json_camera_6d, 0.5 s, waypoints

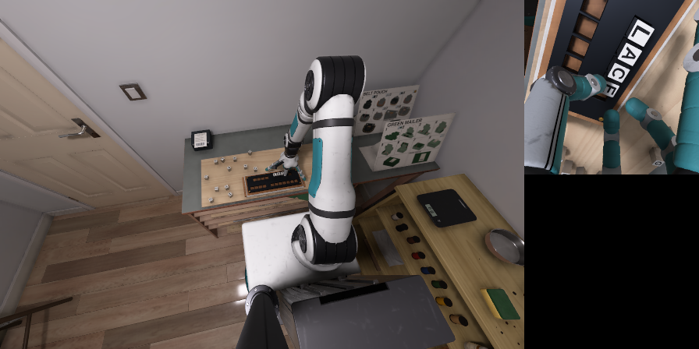R 138 -27 987, 0 50 87, 29 -83 48, 29, tips 0 -23 147, 105 -34 136, 14 19 146, -13 18 146, -106 -34 135. Base. Head -10 60. Camera 1748, 0 -50 -87
{"arm": {"position": [0.138, -0.027, 0.987], "rotation": [-0.958, -0.249, 0.144, 0.287, -0.829, 0.479], "gripper": 0.029, "thumb": [0.000, -0.023, 0.147], "index": [0.105, -0.034, 0.136], "middle": [0.014, 0.019, 0.146], "ring": [-0.013, 0.018, 0.146], "little": [-0.106, -0.034, 0.135]}, "base": [0.000, 0.000, 0.000], "head": [-0.175, 1.046]}

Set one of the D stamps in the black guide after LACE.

{"arm": {"position": [0.073, -0.041, 0.991], "rotation": [-0.460, -0.769, 0.443, 0.888, -0.396, 0.235], "gripper": 0.030, "thumb": [0.000, -0.023, 0.147], "index": [0.113, -0.036, 0.130], "middle": [0.013, 0.019, 0.146], "ring": [-0.014, 0.018, 0.147], "little": [-0.110, -0.036, 0.132]}, "base": [0.000, 0.000, 0.000], "head": [-0.177, 1.046]}
